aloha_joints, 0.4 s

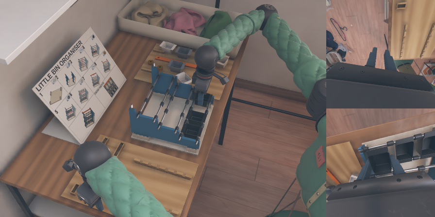R joints 91 82 -79 136 99 -98 74, 507 -392 109, -1 1 -100, 33 94 0, 51. L joints 120 32 -112 89 -66 86 13, 841 133 226, 0 0 -100, -62 -79 -1, 22. Torso joints 485. Camera 679 603 1105, -1 -69 -73, -100 2 0
[2.090, 0.563, -1.950, 1.551, -1.146, 1.499, 0.226, 0.20, 1.592, 1.425, -1.379, 2.369, 1.727, -1.712, 1.297, 0.46, 0.485]

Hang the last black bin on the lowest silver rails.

[2.090, 0.562, -1.950, 1.551, -1.146, 1.499, 0.226, 0.20, 1.555, 1.431, -1.396, 2.372, 1.686, -1.678, 1.279, 0.43, 0.485]
